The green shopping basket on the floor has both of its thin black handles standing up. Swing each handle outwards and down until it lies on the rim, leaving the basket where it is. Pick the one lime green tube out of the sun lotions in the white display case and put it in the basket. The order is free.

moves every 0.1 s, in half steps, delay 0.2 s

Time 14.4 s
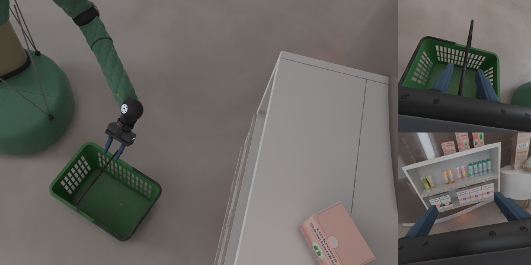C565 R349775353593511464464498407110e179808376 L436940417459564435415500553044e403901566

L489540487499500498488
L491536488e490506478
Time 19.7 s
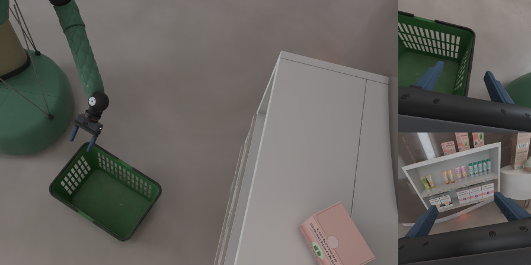C565 R350775353593511464464499407110e180808376 L400967439462559429414505550081e377899590

L548434427476488498500e542506468
L555424423474486499500e546506464
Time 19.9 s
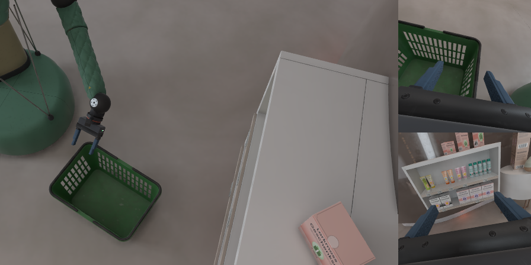C565 R350775353593511464464499407110e180808376 L404962432465554423412509546081e381900587

L562414418472484499500e550504461
L569404413470480500500e555504457
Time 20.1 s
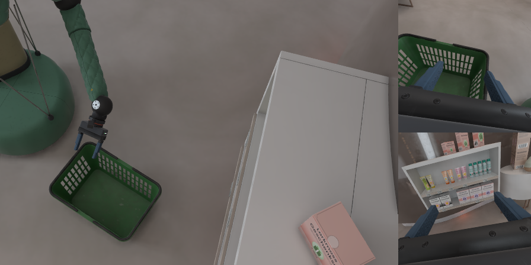C565 R350775353593511464464499407110e180808376 L410955424469547417410513542081e386900584

L572400416470480500500e556502456
L581390417468478501500e561498452
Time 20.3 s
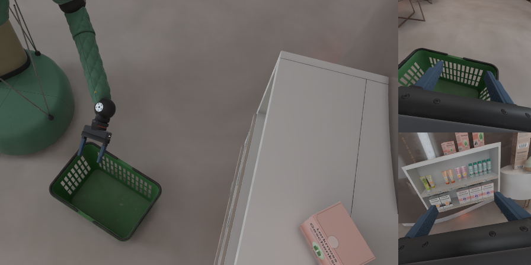C565 R350775353593511464464499407110e180808376 L417946415474538411408517534081e392900579

L586384420469476503500e564496449
L593376422468474505500e568492448
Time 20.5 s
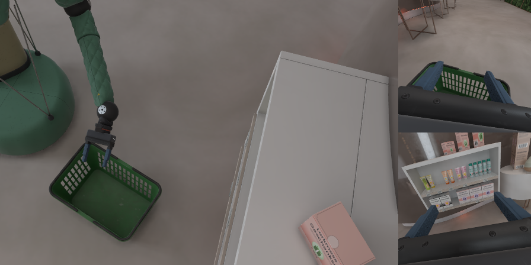C565 R350775353593511464464499407110e180808376 L425935406481528406405521525081e399900575

L596374429470472505500e570490447
L600372436472470504500e569486445
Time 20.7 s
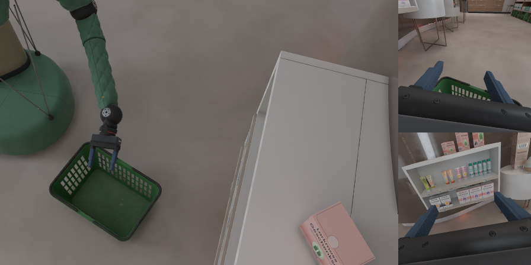C565 R350775353593511464464499407110e180808376 L435922397490517402403522514081e407899570

L604368441473468508500e571482442
L605372449474468510500e571478442
